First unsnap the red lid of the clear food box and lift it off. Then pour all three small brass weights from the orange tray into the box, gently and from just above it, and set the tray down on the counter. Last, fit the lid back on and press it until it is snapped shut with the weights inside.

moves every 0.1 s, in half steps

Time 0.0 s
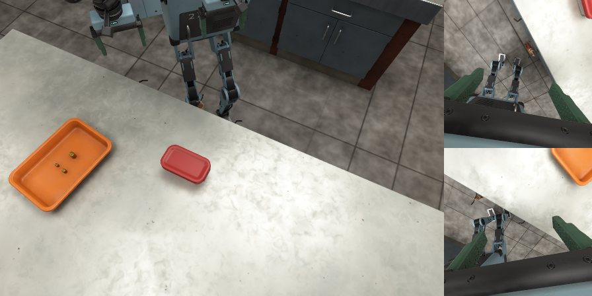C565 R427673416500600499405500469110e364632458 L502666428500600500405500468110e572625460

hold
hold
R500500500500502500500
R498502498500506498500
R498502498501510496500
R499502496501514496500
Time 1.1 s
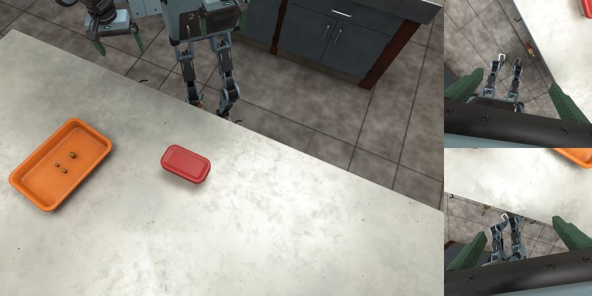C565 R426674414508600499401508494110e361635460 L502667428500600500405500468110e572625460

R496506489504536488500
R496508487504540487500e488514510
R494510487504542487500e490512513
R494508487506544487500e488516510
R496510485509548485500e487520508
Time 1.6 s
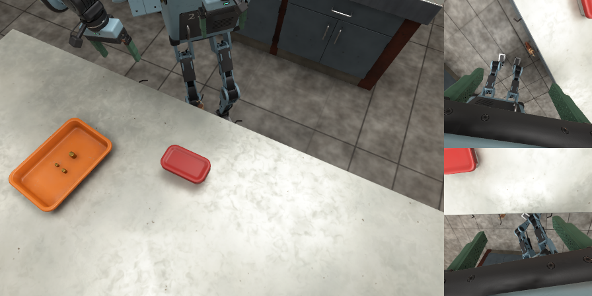C565 R424677410522598498409521537110e358639463 L502666428500600500405500468110e572625460

R497512483509550483500e486522510
R497514481511552482500
R497514481513554480500
R497514479515556480500
R500514478517558481500e489526506
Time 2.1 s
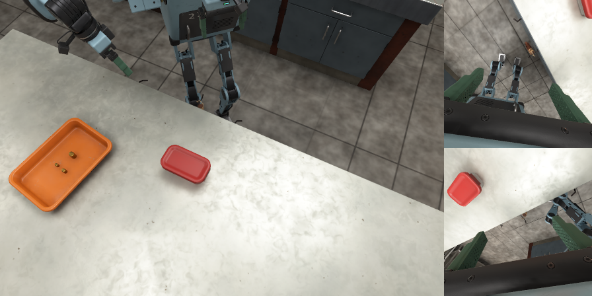C565 R424681405538593495444527579110e355645465 L502666428500600500405500468110e572625460

R502516478522558479500e489530502
R502518478524558478500e489532502
R502518476526558478500e489530502
R504518474528560476500e492530499
R507520473530560477500e492532499
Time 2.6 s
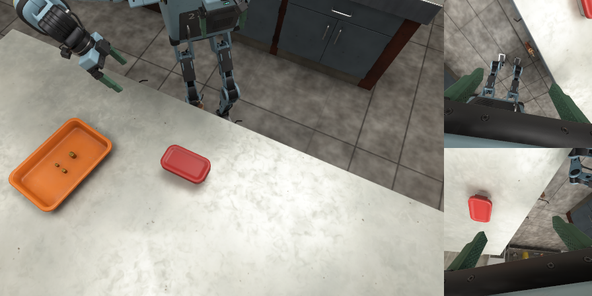C565 R425686399554584492500510600110e352654465 L502666428500600500405500468110e572625460

R509520473533558475500e495532495
R510520473536558476500e495532493
R513522472538556476500e498528489
R515524472540556476500e498530489
R517522472543554475500e497530491
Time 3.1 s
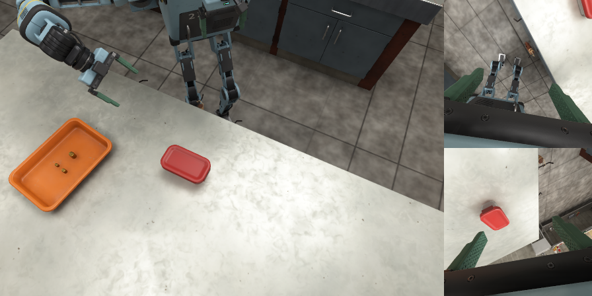C565 R428692391567574487549470582110e351662463 L502666428500600500405500468110e572625460

R519520471543552475500e500526488
R519524471544552477500e503526482
R521524473546550477500e503526482
R523522473546548477500e503522482
R525522474548546478500e503518480
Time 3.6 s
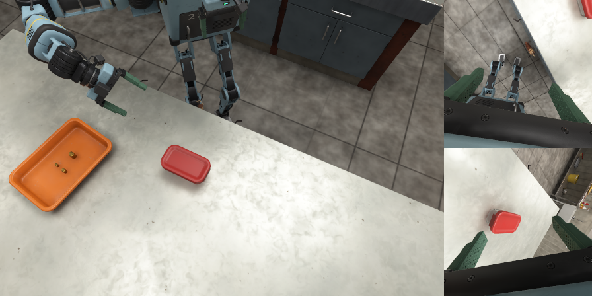C565 R434698383575564484565431531110e352669458 L502666428500600500405500468110e572625460

R525522474548546478500e506516479
R525524474548544480500e508514479
R524524476548542482500e508512477
R524522476548540482500
R524522478548538482500
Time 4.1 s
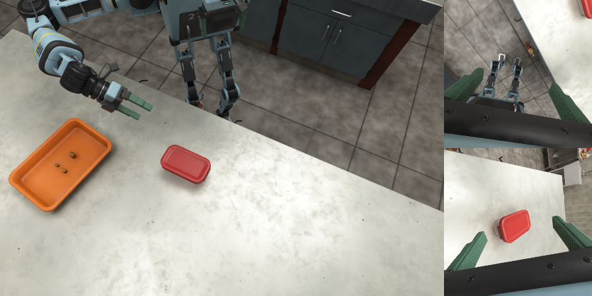C565 R441705376580557480551419471110e354673452 L502666428500600500405500468110e572625460

R524522478545538483500
R522520477545536485500e510508477
R520520479543534485500e510504479
R519518481541534486500e509490481 Le500498502
R517520483540534488500e507492481
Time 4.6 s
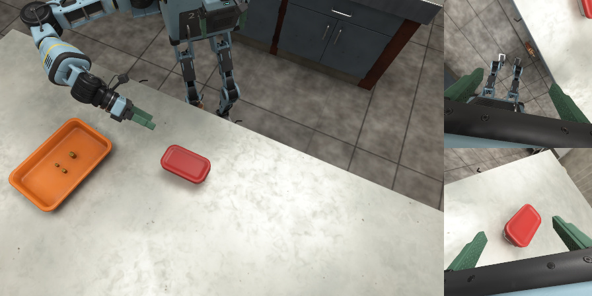C565 R446710371580555477526432431110e356675447 L503667428500600500405500468110e572624461

R516514478545538487500e510490479
R514516476547538485500e510486477
R511516480538532488500e509490483
R509518483532528491500e509492483
R507514485530526491500e509492485
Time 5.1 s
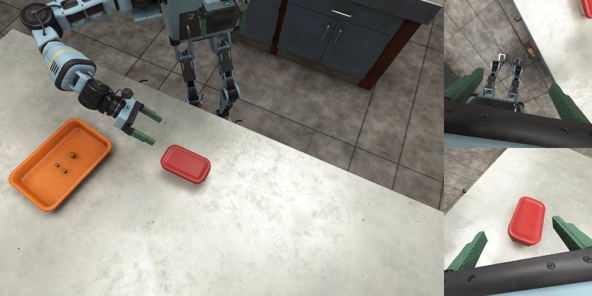C565 R450714366579555472494462408110e359672442 L502666428500600500405500468110e572625460

R505510485528526490500e506490489
R502512486526524492500e506492491
R500510486523522494500e506492491
R500510488521520493500e506492491
R500508488517518495500e506490491
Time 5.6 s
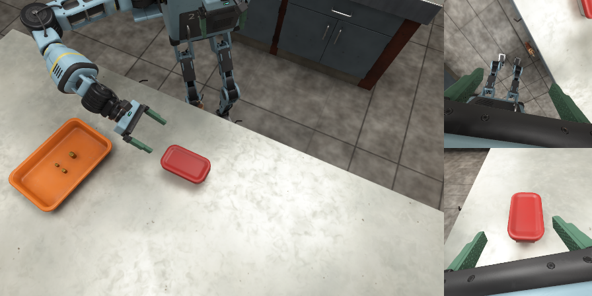C565 R450717362576556468472484405110e361670439 L502666428500600500405500468110e572625461

R500508490517516495500e505492493
R497506491515516494500e503494494
R497504491513514496500e503494496
R497504493511510498500e503494496
R499504494509508497500
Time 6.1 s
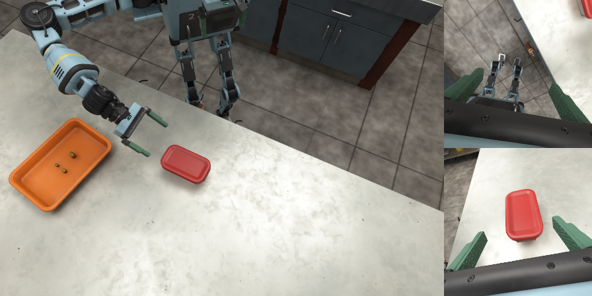C565 R449718360574557465459497409110e362668438 L502666428500600500405500468110e572625461

R499504496507508497500
R498502498
R498500498502502500500
hold
hold
hold
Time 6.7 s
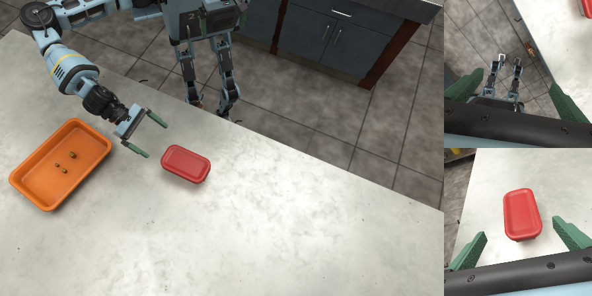C565 R449719359573558464456500410110e362668437 L503666428500600500405500468110e572625461

R504512499
R509528495
R511548492500502500500
R516562488
R518572489
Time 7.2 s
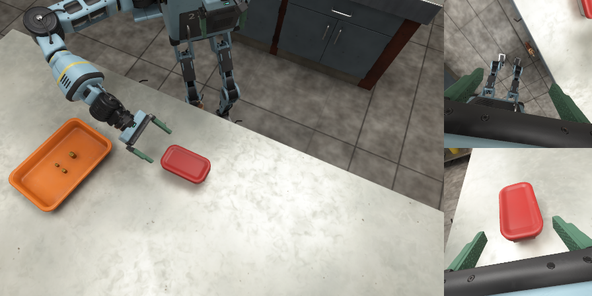C565 R452728357573558464456500410110e365670433 L503666428500600500405500468110e572625460

R518572489
R516568486
R518562487
R520548489500502500500
R522534489
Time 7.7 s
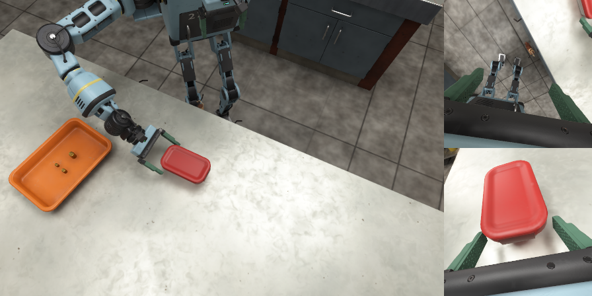C565 R457746354573558464456500410110e372678426 L502666428500600500405500468110e572625461

R522526489
R520522489
R518514491
R511510494
R505506497
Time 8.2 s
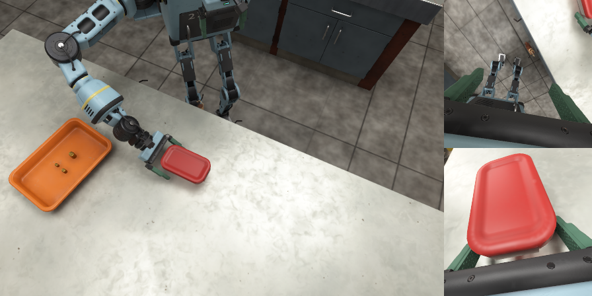C565 R462751351573558464455500410110e377681422 L503666428500600500405500468110e572625461

R502502500
hold
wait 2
R500500500500500500460
R500500500500500500460
R500500500500500500460
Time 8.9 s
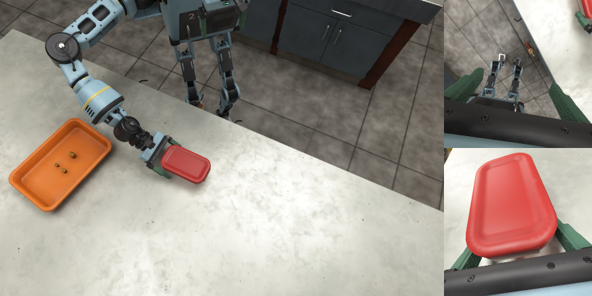C565 R462751351573558464455500410094e377682422 L502666428500600500405500468110e572625460

R500500500500500500460
R500500500500500500460
R500500500500500500490
R500500500500500500490
R500500500500500500490
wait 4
R505500505500494500500
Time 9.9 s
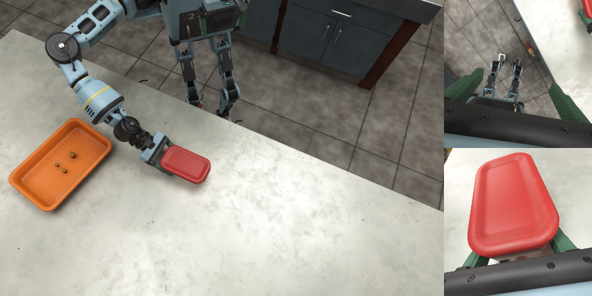C565 R463751352573558464456500410077e377682422 L503666428500600500405500468110e572625460

R512498512500488500500
R523496520500480500500
R532496528498474500500
R537498532498468498500
R539498535500466498500
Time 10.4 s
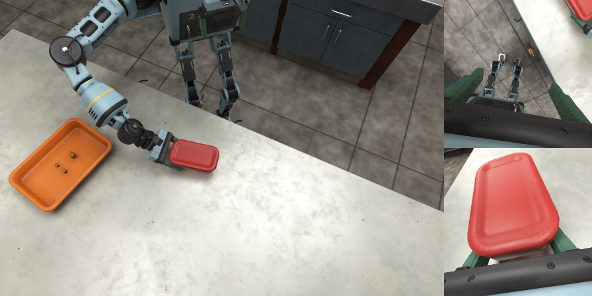C565 R470751359580557482478500402077e379684420 L503666428500600500405500468110e572625461

R539498533500466500500
R541498533500466500500
R541500533500466500500
R541500533500468500500
R538500531500472498500
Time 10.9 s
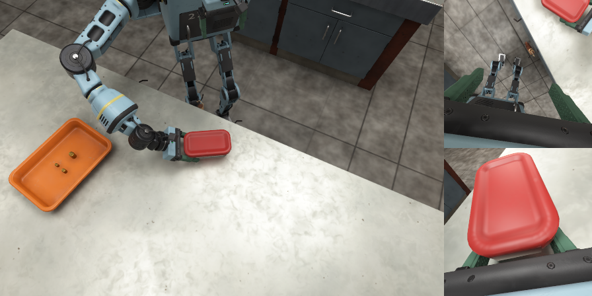C565 R480751367581558506507500400077e387687415 L502666428500600500405500468110e572625461

R530502525500476498500
R518502515500484500500
R509502506
R504500503500498500500
hold
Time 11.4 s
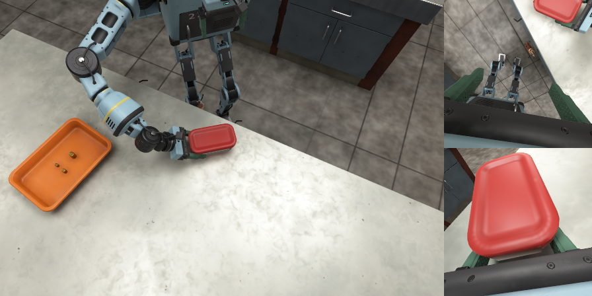C565 R485751370580558516519500402077e392688413 L502666428500600500405500468110e572625461

hold
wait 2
L496500501502500502500
L491502503503498507500
L485506504504496511500
L477506504506494513500
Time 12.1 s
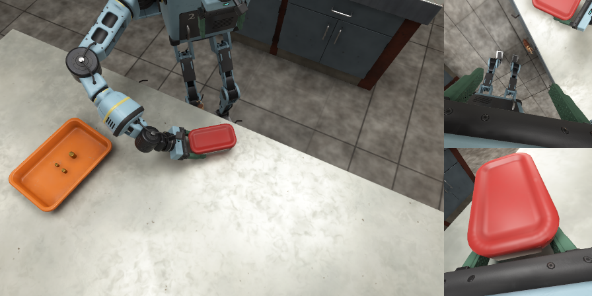C565 R485751370580558516519500402077e392688413 L501667429496600502406496467110e573626460

L471506505509494518500
L464504506513492522500e505514493
L463504506514488527500e507514493
R500500500 L456500507515486529500e510518491
L450496508521484534500e510524487
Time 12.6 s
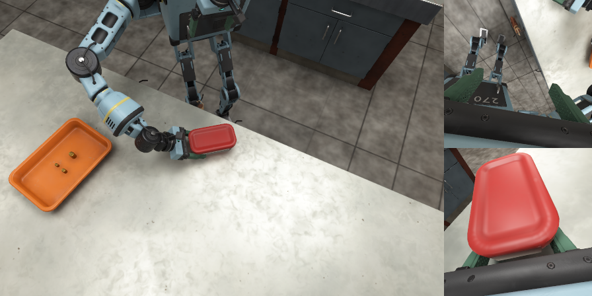C565 R485751370580558516519500402077e392688413 L491668431474596512412481457110e574630457

L446490507524480536500e510530486
L444484505526478539500e512532486
L443476501530476541500e512534486
L442466494535472544500e512536486
L445462487541468545500e514542486
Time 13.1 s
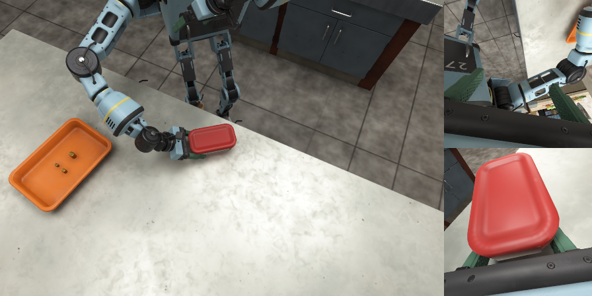C565 R485751370580558516519500402077e392688413 L477663432441577524431468435110e576639453

L451452480545466546500e512542486
L457444469549464547500e514548486
L465438456553462549500e512550486
L477442442559460548500e516554488
L490442425565458547500e516556490
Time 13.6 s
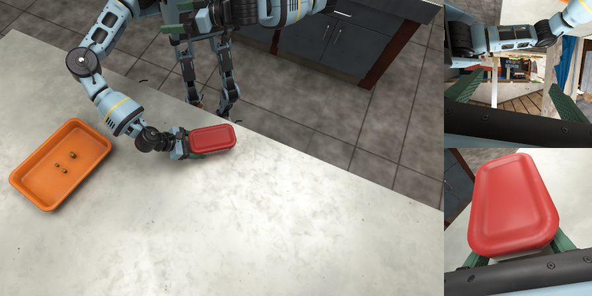C565 R485751370580558516519500402077e392688413 L465649423408531523471484406110e580651450

L505450410569458548500e514562490
L520460394573458549500e511560492
L531476384578456545500
L540498381578456541500
L544520384577458537500
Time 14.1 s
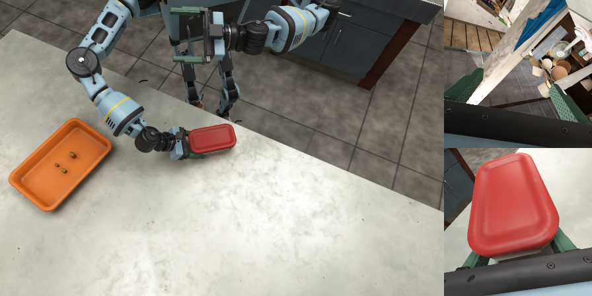C565 R485751370580558516519500402077e392688413 L470639392403482482506553415110e583666448

L547540388574460532500
L550558395574460530500
L557574402574458530500
L561590411574456530500
L566606422574456530500
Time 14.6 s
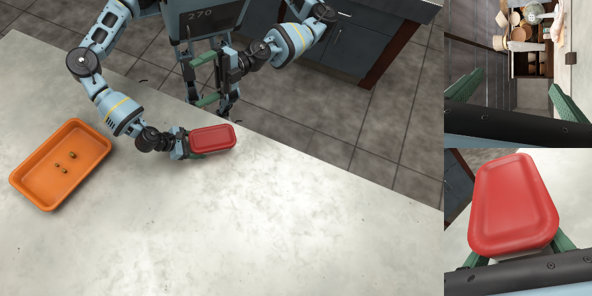C565 R485751370580558516519500402077e392688413 L485656364426486435505596474110e584677449

L568620434574456530500
L569630451572456528500e503534505
L570638469571454526500e503528505
L571642485571454524500e503530507
L571646500570456520500
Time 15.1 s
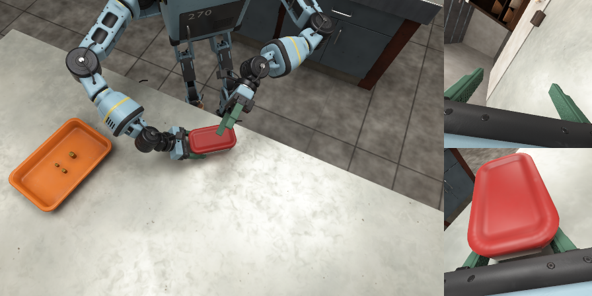C565 R485751370580558516519500402077e392688413 L502688352455521413479592533110e585687450

L561626510565466511500
L544594515554482505500e500506502
L528562517542496503500e498502500
L517550519538502504500e498500498
L511538522536504506500e498498498
